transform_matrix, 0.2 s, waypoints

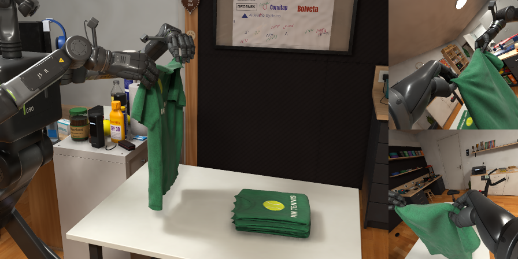R 513 -55 1282, 15 79 -60, 97 -2 22, 0, tips 15 46 121, 19 58 126, 3 56 124, -12 52 122, -28 53 109. L 515 189 1282, 41 -58 -70, -39 58 -71, 0, tips 15 -46 122, 24 -58 126, 4 -55 125, -12 -50 122, -27 -51 109. Base. Camera 1019 -1165 1531, -30 90 -32, 95 32 0
right matrix: -0.166 0.975 0.151 0.513 0.617 -0.016 0.787 -0.055 0.769 0.224 -0.598 1.282; gripper: 0.000; thumb: 0.015 0.046 0.121; index: 0.019 0.058 0.126; middle: 0.003 0.056 0.124; ring: -0.012 0.052 0.122; little: -0.028 0.053 0.109
left matrix: -0.824 -0.394 0.408 0.515 -0.567 0.582 -0.583 0.189 -0.008 -0.711 -0.703 1.282; gripper: 0.000; thumb: 0.015 -0.046 0.122; index: 0.024 -0.058 0.126; middle: 0.004 -0.055 0.125; ring: -0.012 -0.050 0.122; little: -0.027 -0.051 0.109
base: 0.000 0.000 0.000

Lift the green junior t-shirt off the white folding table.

right matrix: -0.167 0.975 0.150 0.514 0.615 -0.016 0.789 -0.056 0.771 0.224 -0.596 1.282; thumb: 0.018 0.066 0.111; index: 0.020 0.040 0.118; middle: 0.005 0.050 0.122
left matrix: -0.824 -0.394 0.408 0.514 -0.567 0.582 -0.583 0.189 -0.008 -0.711 -0.703 1.283; thumb: 0.018 -0.068 0.110; index: 0.020 -0.040 0.119; middle: 0.005 -0.047 0.122; ring: -0.012 -0.052 0.122
